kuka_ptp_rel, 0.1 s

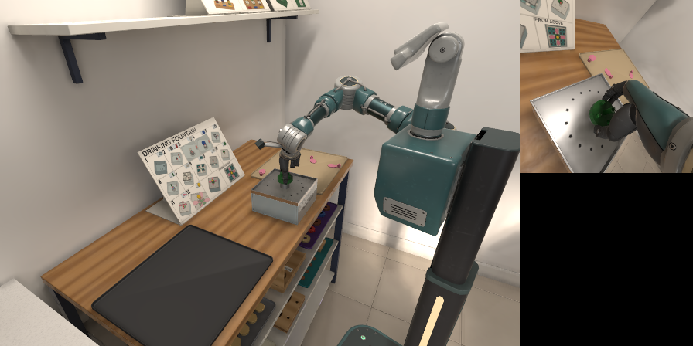R joints 105 13 -105 108 78 -104 141, 480 19 1013, 0 0 -100, 66 -76 0, 53, tips 15 12 124, 24 80 125, 7 80 126, -10 43 56, -22 42 51. Torso joints 707. Base. Camera -127 785 1565, 61 -63 -48, -73 -68 -3

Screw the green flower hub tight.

PTP_REL {A1 0.87, A2 0.37, A3 -0.87, A4 0.81, A5 -0.24, A6 1.75, A7 -1.18}
GRIP(54.9)
SET_index({index_x 0.3, index_y 1.5, index_z 0.1})
